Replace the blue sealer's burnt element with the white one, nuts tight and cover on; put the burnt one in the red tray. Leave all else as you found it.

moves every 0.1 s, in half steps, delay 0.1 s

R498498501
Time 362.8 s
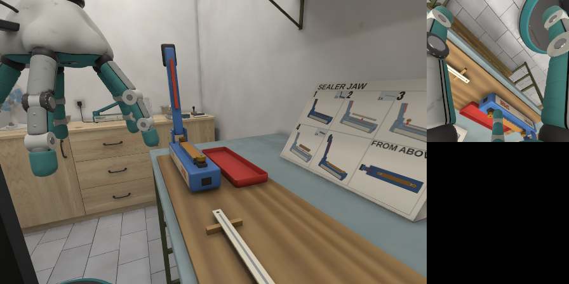C515 R454514311500600500476500597158t500410647i585472647m553573647r447573647l415472647e408365340

Ri502499499l498499499
Ri510497495l490497495
Ri519494489l481494489
Ri518494489l482494489
Ri516495489l484495489
Ri512496491l488496491
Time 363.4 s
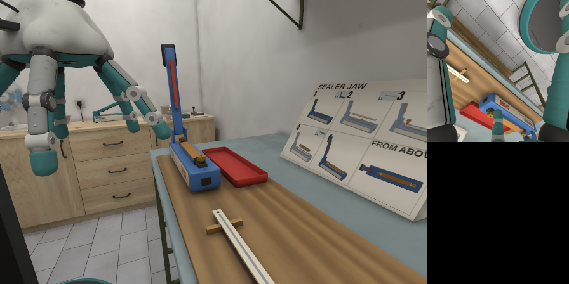C515 R454514311500600500476500597158t500410647i603467637m553573647r447573647l397467637e408365340

Ri507498494l493498494
Ri504499496l496499496
hold
R501502518500508500500t500504500m498497500r502497500
R508506544500520500500t500507500m496494500r504494500
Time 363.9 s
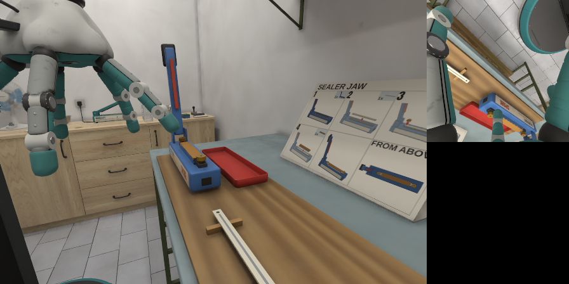C515 R454514311500600500476500597158t500410647i612464630m553573647r447573647l388464630e408365340

R512508563500530500500t500510500m494492500r506492500
R513506569500532500500t500510500m494492500r506492500
R513506569500532500500t500509500m494492500r506492500
R512508567500532500500t500507500m494491500r506491500
R514510566500530500500t500505500m494491500r506491500
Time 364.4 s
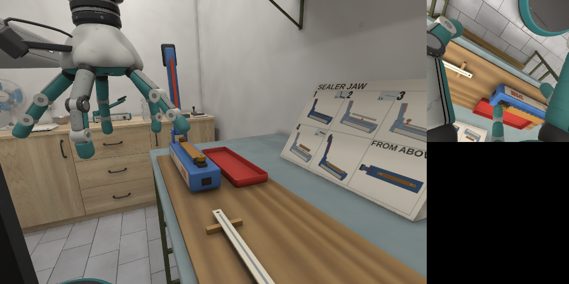C515 R458516326499600500501500600137t500424647i612464629m545562647r455562647l388464629e411365347

R514508566501530497500t500505500m494491500r506491500
R512508567501532497500t500506500m493491500r507491500
R511508566502532499500t500507500m493491500r507491500
R513508565500532500500t500508500m493491500r507491500
R514508566500532500500t500508500m493491500r507491500
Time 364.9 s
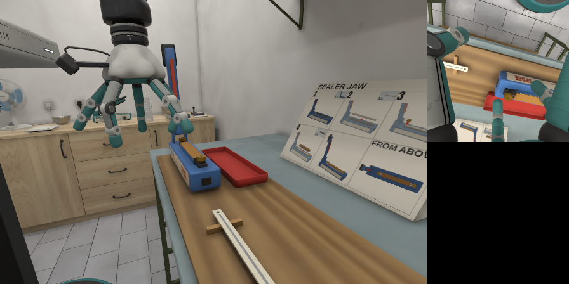C515 R462519346500600500533500594106t500434647i612464629m535547647r465547647l388464629e416366356

R512508567502530499500t500508500m493491500r507491500
R511508566502530499500t500508500m493490500r507490500
R513508565502532499500t500508500m493490500r507490500
R514508566502532499500t500509500m493490500r507490500
R514508566502530499500t500510500m496494500r504494500
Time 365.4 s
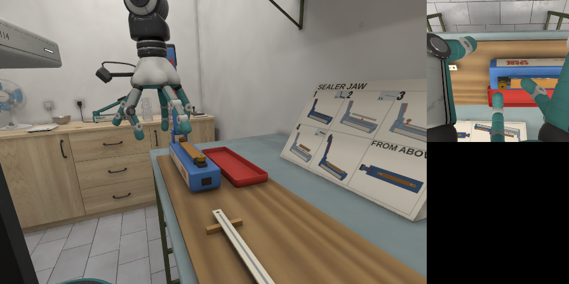C515 R466521364500600499559500581075t500446647i612464629m525534647r475534647l388464629e419368366

R513508565501530502500t500511500m496495500r504495500
R513508565501532502500t500512500m497496500r503496500
R513508565502532499500t500512500
R513508565502532499500t500505498m497495498r503495498
R514508566502532499500t500515494i499500502m492488494r508488494l501500502
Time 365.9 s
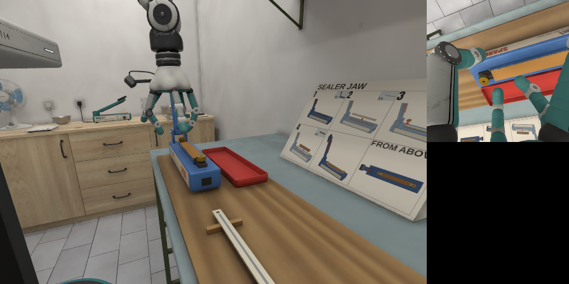C515 R470524382499600500580501560052t500464647i612464629m519527647r481527647l388464629e423371376

R513508565500530500500t500503500i501500500m500500499r500501500l499500500
R513508560500528500500t500505499i499500502m498498499r502498499l501500502
R511508549502524499500t500509497i494502505m496495498r504495498l506502505
R506508534502516499500t500498501i499500500m503504502r497504501l501500500
R502508515502508499500i502499498r496505502l498499498
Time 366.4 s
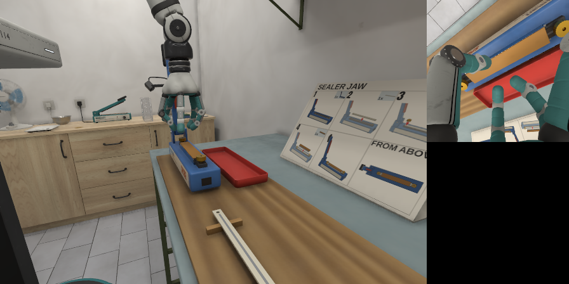C515 R474526397500600499592501539037t500472644i611464631m515521644r485521644l389464631e425375386

R500508504
R499510498
R499510498500500500500
R499510498
R499508498
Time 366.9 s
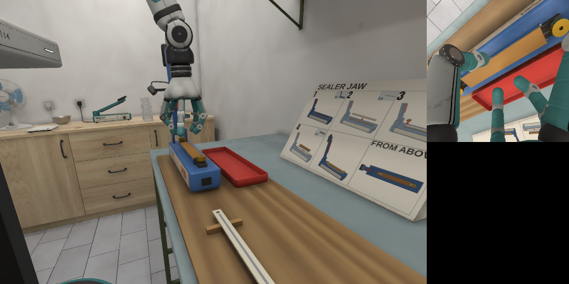C515 R474530399500600500593500536048t500468646i613463628m519526646r481526646l387463628e427377387

R498508497
R498510497
R498510497
R499508498
R499508498
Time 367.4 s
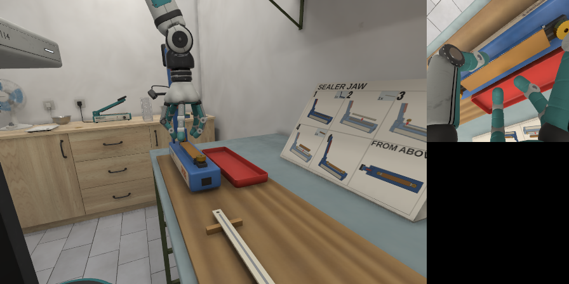C515 R474533399500600500593500536048t500468646i613463629m519526646r481526646l387463629e428379388

R497506499
R499504498
R499500498
hold
hold
hold
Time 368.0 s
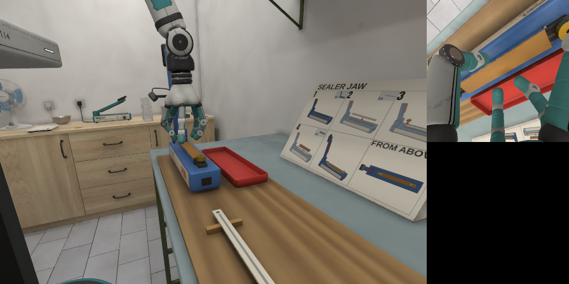C515 R474534399500600500593500536048t500468646i613463629m519526646r481526646l387463629e429380388

hold
hold
R498498497
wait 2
R499500498t500499500m501501500r499501500
R508518498
R518536499500502500500
R515542498
R508534498
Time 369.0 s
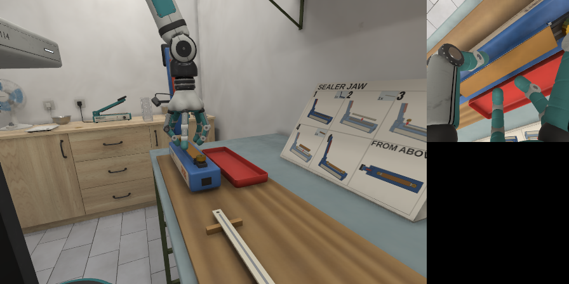C515 R477539399500600500594501535050t500467646i613463629m520527646r480527646l387463629e432384388

R501524497
R499516498
hold
hold
R499498498t500501500m499499500r501499500
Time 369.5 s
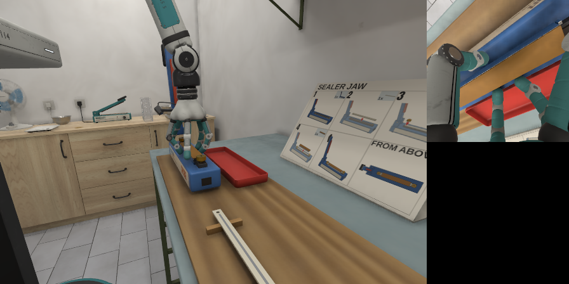C515 R477544399500600500594500535051t500467646i613463629m520527646r480527646l387463629e435390389

Rt500504500m497496500r503496500
Rt500508500m495493500r505493500
Rt500510500m494491500r506492500
Rt500504500i499500501m498498500r502498500l501500501
Rt500503499i497501502m497497499r502497499l503501502
Rt500506497i495502505m496495497r503495497l505502505
Rt500507496i494502505m496494496r504494496l506502505
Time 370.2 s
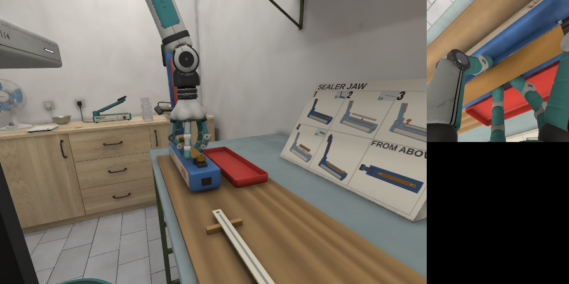C515 R477544399500600500594500535035t500475646i612463629m515521647r485521647l388463629e435390389

Ri494502505m497494497r503494497l506502505
R499492498t500508497i494502505r503494498l506502505
R499482498i494502505l506502505
R499472498i494502504l506502504
R499466498i494502504m498494498l506502504
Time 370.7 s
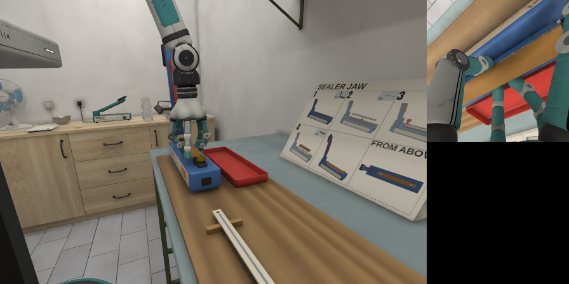C515 R477543399500600500594500535032t500476646i604466637m513520646r486520646l396466637e434388389

R496466498t500508496i495502504m499494498l505502504
R498468497i494502504r502494498l506502504
R499480498
Ri499500500l501500500
Ri500500499r501494497l500500499
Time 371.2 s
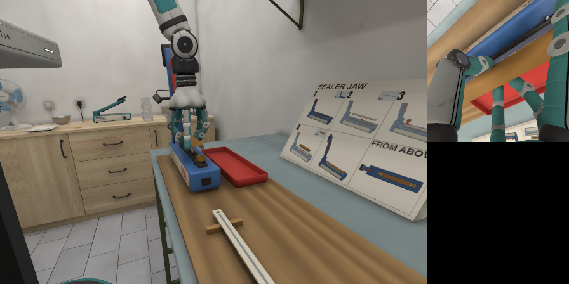C515 R477535399500600500594500535032t500476646i595469643m514519646r487520646l405469643e431383388

Ri499500500m499494498l501500500
R504498491i497501502r501493497l503501502
R526498454i495502502l505502502
R554498414
R567498394
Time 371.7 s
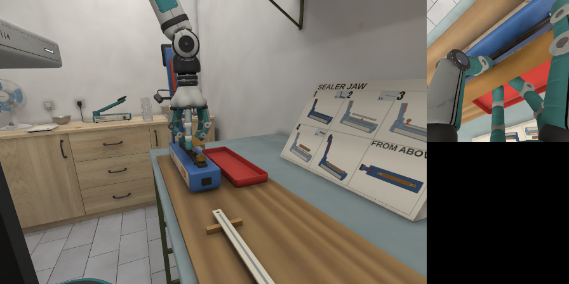C515 R480536395500600500594500535032t500476646i593470644m514519646r486519646l407470644e432383385

R570496391
R566498393
R567498394
R567498394i499500501m500493498r500494498l501500501
R567498394
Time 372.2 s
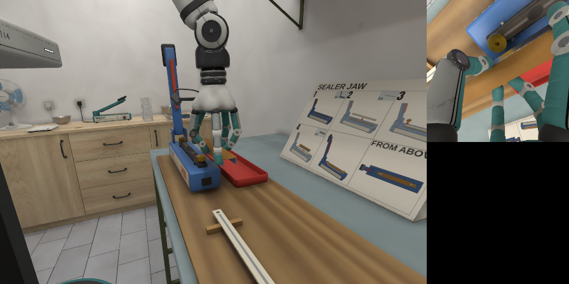C515 R498535367499600500594501535032t500476646i590471644m514519646r486519646l410471644e438391369

R567498394
R567498397
R563504402
R554516414
R537542441
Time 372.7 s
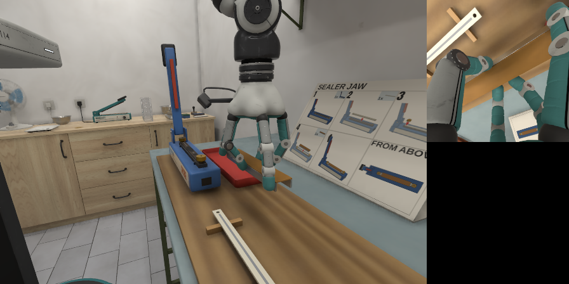C515 R517536339499600500594501535032t500476646i589471645m514519646r486519646l411471645e442405354

R521566469
R506580490
R499576498
R498556501t500509496m501494498r499493498
R498534501
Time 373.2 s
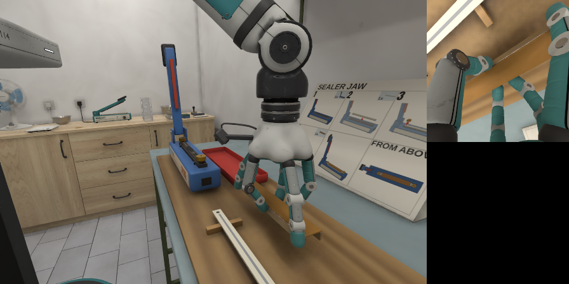C515 R522553330499600500594501535032t500476646i589471645m514519646r486519646l411471645e445426350

R498518501
R497512502t500507497m501495499r500495499
Rt500502499m500498500r500498500
Rt500499500m500501500r500501500
hold
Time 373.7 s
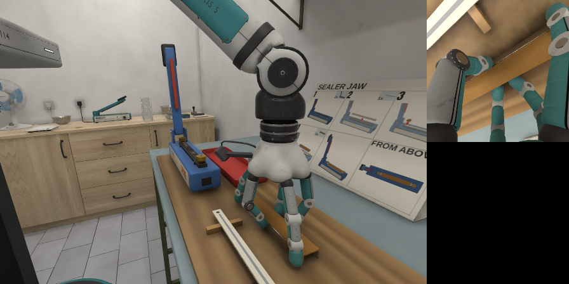C515 R522559331500600500594500535032t500475646i589471645m514519646r486519646l411471645e446432350

Rm501501500r499501500
Rt500499500
Rt500497500m503502500r497502500
Rt500494500i508497496m504504500r496504500l492497496
Rt500496500i515495492m504505500r497504500l485495492
Ri515495491l485495491
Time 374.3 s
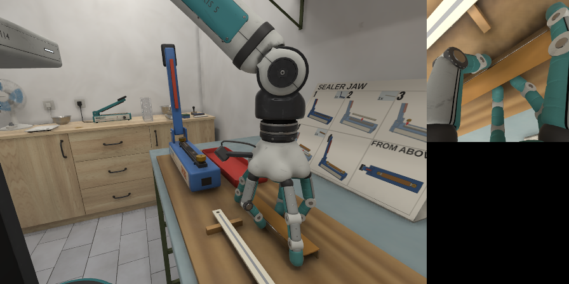C515 R522559331500600500594500535040t500471646i590471645m516522646r484522646l410471645e446432350

Ri512496492m501502500r499502500l489496492
Rl494498495
Ri506498495l494498495
R498496501i504499497
R498492501i504499497
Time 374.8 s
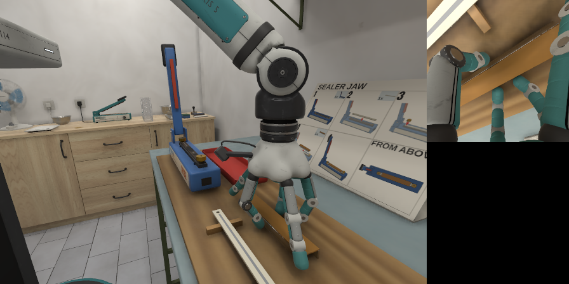C515 R522559331500600500594500535046t500469647i606465635m519525646r482525646l396466637e446432350

R497476499i504499497l496499497
R497454499i504499496l496499497
R498430501i504499496l496499497
R498414501l496499496
R498416501
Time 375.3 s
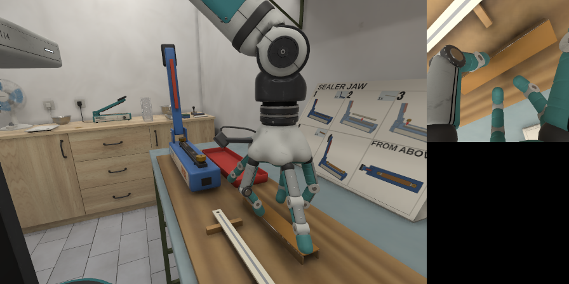C515 R523550331500600500594500535047t500469647i611464631m519525646r481525646l391464632e445423350

R497430499
R496460500
R498484501
hold
hold
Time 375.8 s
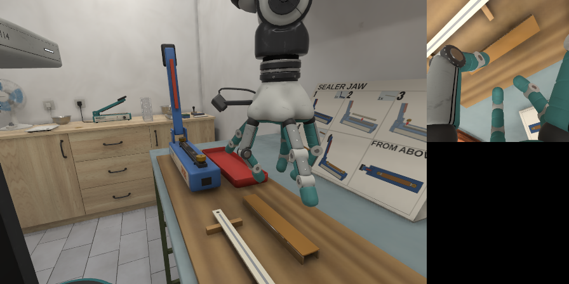C515 R522536331500600500594500535047t500469647i613464629m518525646r481525646l388463629e443412350

hold
hold
hold
R497498502
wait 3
Rt500497501i499500501m502503501r498503501l501500501
Rt500483505i493502507m510514505r490514505l507502507
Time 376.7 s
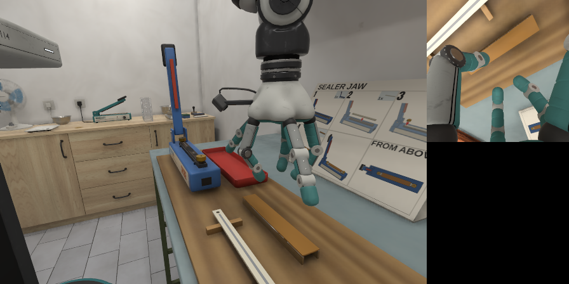C515 R522536331500600500594500535047t500469647i613464629m519525646r481525646l387463629e443412350

Rt500465505i483505513m522531505r478531505l517506513
Rt500450500i476508515m529540500r471541500l523508515
Rt500461496i479507512m525535495r475535495l521507512
Rt500474494
Rt500488497r493509497
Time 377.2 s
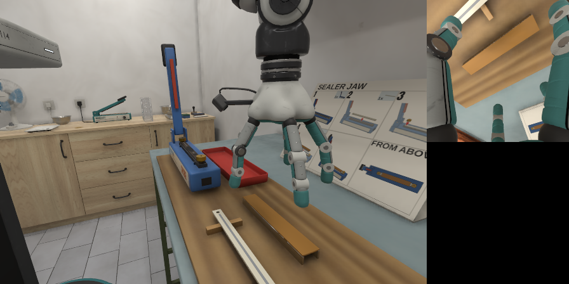C515 R522536331500600500594500535149t500417649i589471645m548567649r452567649l411471645e443412350

hold
Rt500498500r499501500
Rt500501500
R495496503500506500500t500505500i496501500m498497500r502497500l504501500
R492496507500514500500t500508500i493502500m496494500r504494500l507502500
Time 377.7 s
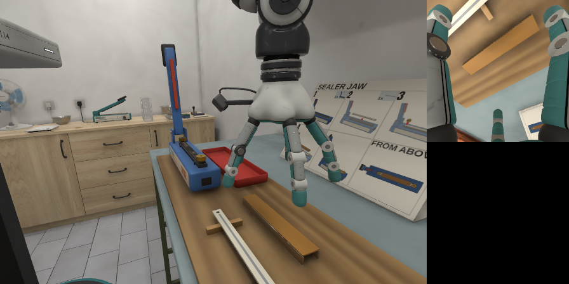C515 R522536331500600500594500534158t500409647i586472646m552572646r447573647l414472647e443412350

R487496513500526500500t500510500i490503500m494491500r506492500l509503500
R481498518500540500500t500510500i490503500m494491500r506492500l510503500
R480496521500546500500t500509500i490503500m494491500r506492500l510503500
R481496523500548500500t500506500i490503500m494491500r506492500l510503500
R478496522500550500500t500505500i489504500m493491500r506492500l511503500
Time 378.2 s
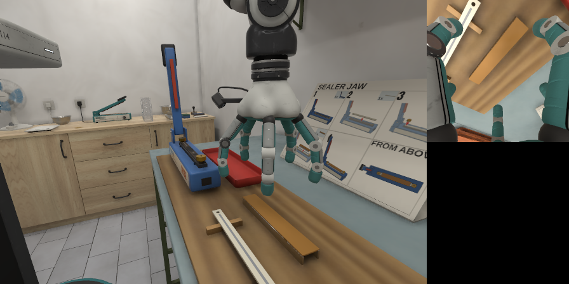C515 R519535335500600500600500503134t500424647i571477647m544560647r456561647l429477647e442408352

R478496522500550500500t500505500i489504500m493491500r506491500l511504500
R480496521500548500500t500507500i489504500m493491500r506491500l511504500
R478498522500548500500t500508500i489504500m493491500r506491500l511504500
R478496522502548499500t500508500i489504500m493490500r506491500l511503500
R478496522502548499500t500509500i489504500m493490500r507491500l511503500
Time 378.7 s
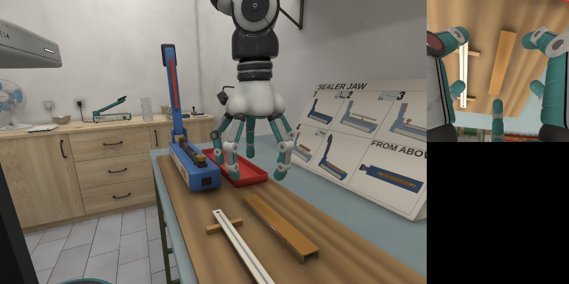C515 R514535341500600500591500458106t500434647i555482647m534546647r465548647l445482647e441403355

R480496521500550500500t500509500i489503500m493490500r507491500l511504500
R480496521500550500500t500509500i488503500m493490500r507491500l511504500
R478496522500548500500t500509500i488503500m493490500r507490500l511504500
R478496522500548500500t500510500i488504500m493490500r507490500l512504500
R478496522500548500500t500510500i489504500m493490500r507490500l512504500
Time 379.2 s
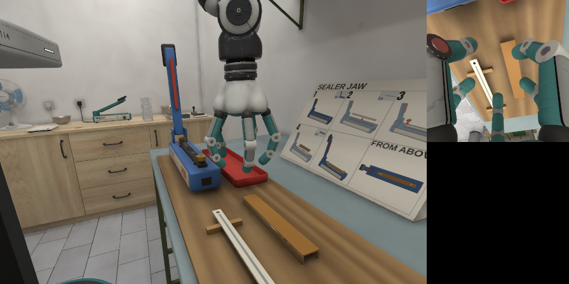C515 R509534347500600500563500422074t500448647i539487647m524532647r475535647l460487647e440398358

R480496521500550500500t500511500i489504500m493490500r507490500l512504500
R480496521500550500500t500511500i495502500m497496500r507490500l506502500
R478498522501548502500t500511499i494502499m497496499r504495499l506502499
R480496521500548500500t500511499r503496499l504501499
R480496521500550500500t500511500i496501500m498498500
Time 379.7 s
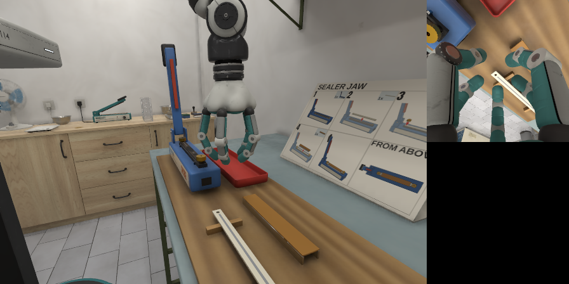C515 R503534353500600500522500402045t500464647i527491647m517522647r483522647l473491647e438394361

R478496522500550500500t500502499i496501499m497497499r503496499l504501499
R478498522500548500500t500504498i491503497m494492497r506492497l509503497
R480496521500548500500t500502500i499500500m500500501r501500500l500500501
R480496521502550499500t500502500i499500500m500499500r500500499l501500500
R479496520502550499500t500504499i497501498m498497498r502497498l503501498
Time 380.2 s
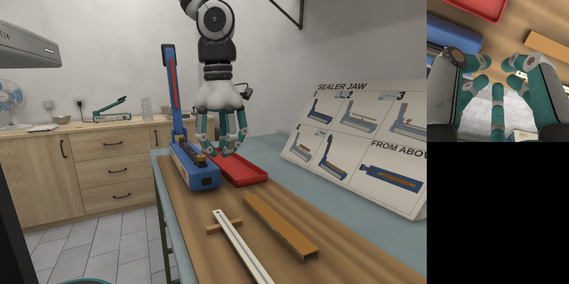C515 R499534359500600500476500403031t500473646i521493645m513518646r487518645l479493646e437390364

R479496520500548500500t500501500i503499501m502502500r498502501l498499500
R480496521500548500500i501500500m500501500r500501501l499500500
R478498522500550500500t500502499i497501499m498498499r502498499l503501499
R480498521500550500500t500506497i491503496m494493496r505493496l509503496
R480496521500548500500t500499501i502499501m502502501r498502501l498499501
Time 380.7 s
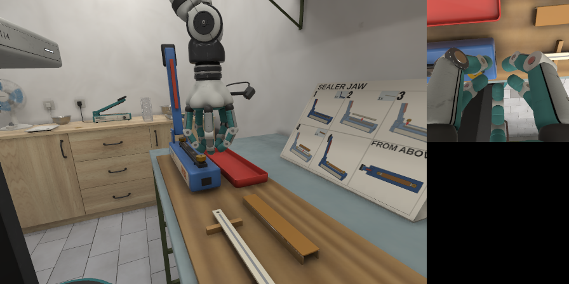C515 R493533365500600500435500424029t500475645i520493645m512517645r488517645l480493645e435387367

R480496521500548500500t500498502i506498503m504505503l494498503
R477496521500550500500r495506503
R479498520500548500500
R482498520500546500500
R484498516500538500500
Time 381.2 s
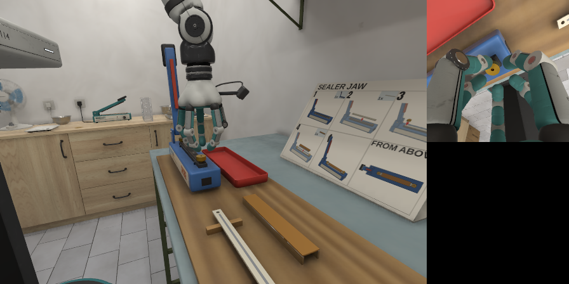C515 R488533370500600500408500460034t500474647i524492647m515520647r485520646l476492647e434384370

R487502510500526500500
R493506504500514500500
R497508502
R498508501
R499510498
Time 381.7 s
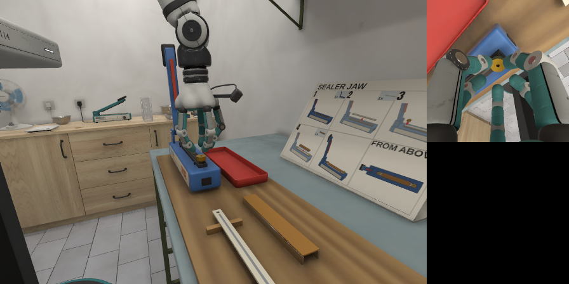C515 R486534373500600499403500476035t500474647i524492647m515521647r485520646l476492647e434384372

R499508498
R497506499
R497504499
hold
hold
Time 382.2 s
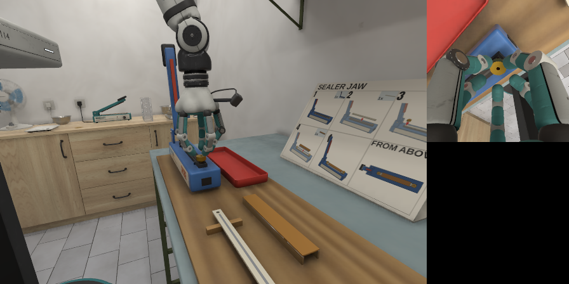C515 R486537373500600499403500476035t500474647i524492647m515521647r485520646l476492647e435386372

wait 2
R499508498t500499500i501500500m501501500r500501500l499500500
R499518498
R499520498
R499516498502500499500
R499512498
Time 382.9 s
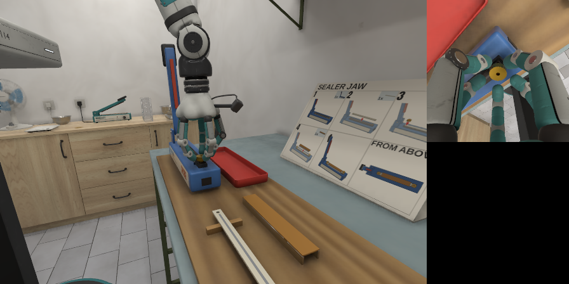C515 R487540373500600500403500476037t500473647i525492647m516521647r485521646l475492647e436388372

R499506498
R499502498
hold
Rt500504500i496501500m498497500r502498500l504501500
R497500499t500505500i495502500m497496500r502496500l505502500
Rt500505500i495502500m497496500r502496500l505502500
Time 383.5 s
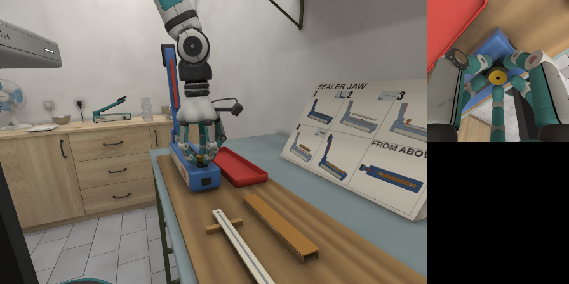C515 R487542372500600500403500476036t500474647i524492647m515521647r485521646l475492647e437390372

Rt500505500i494502500m497495500r502496500l505502500
Rt500505500m497495500r503496500l505501500
hold
Rt500502498i495501497m497497497r502498498l504501498
Rt500506496i490503494m494492494r505494495l509503495
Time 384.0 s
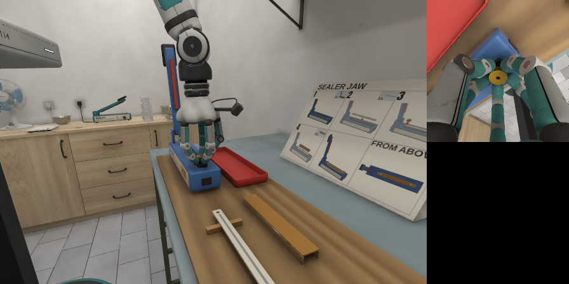C515 R487542372500600500403500476023t500481647i519494648m512516648r488515647l482494647e437390372

Rt500509494i485505491m491488491r507490493l513504492
Rt500506497i490504495m495492495r504494497l509503495
Rr504495497
hold
Ri490503495
Rl509502495
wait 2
R497498499500456500500
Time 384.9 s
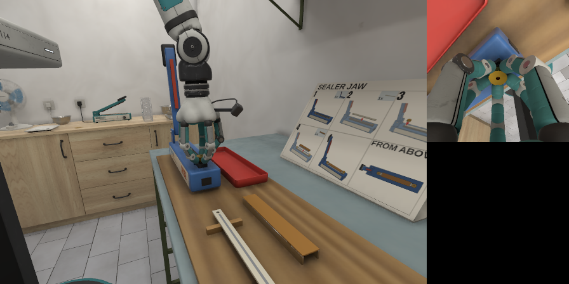C515 R487542372500600500403500476020t500482646i517494646m511515646r489514645l483495646e437390372

R497498499500412500500
R497498499500396500500t500506497i489504494m495491495
R499498498500394500500t500508496i487504493m494490494r506493496l511503494
R499498498500394500500t500509496i485505492m493488493r507492495l513504493
R497498499500394500500
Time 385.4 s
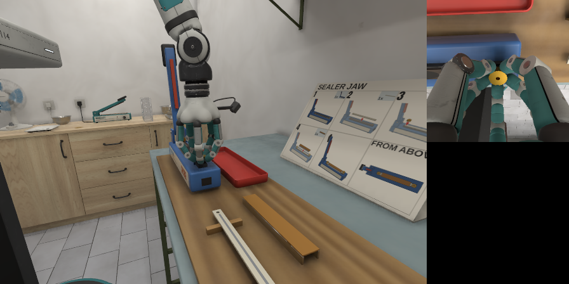C515 R487542372500600500442500419020t500482646i517495646m511515646r489514645l483494646e437390372

R497498499500392500500i486504492
R497498499500392500500t500507496i488503493m494490494r506493495l511503494
R497498499500394500500t500508495i486504491m493488492r507492494l513504492
R497498499500394500500i486504492
R497498499500392500500l513503493
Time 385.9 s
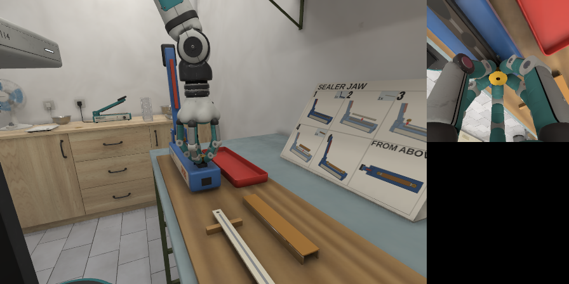C515 R487542372500600500536500407020t500482646i517495646m511515646r489514645l483495646e437390372

R497498499500392500500t500508496m493488493
R497498499500394500500
R497498499500394500500t500507497i487500494m495490494r506494496l511503494
R497498499498394501500t500508496i483496492m494488493r508493495l512506493
R497498499498392501500t500509495i484493493
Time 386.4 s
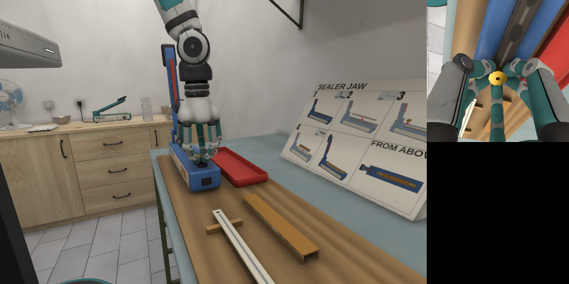C515 R487542372500600500599500488020t500482646i518500645m511514646r489514645l483494646e437390372

R497498499500392500500l513505492
R496498498500394500500m493490493r507493495l514504492
R496498498500394500500
R497498499500392500500
R496498498500392500500
